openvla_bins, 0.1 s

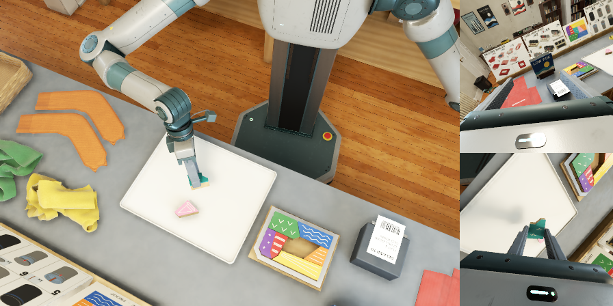R -100 69 1084, 15 71 68, 15 67 -73, 43. L 584 40 811, -56 83 0, -73 -49 48, 128. Base. Camera 1115, -4 -43 -90

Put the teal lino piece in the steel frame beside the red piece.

138 133 123 107 131 119 72 128 128 128 128 128 128 255 128 128 128
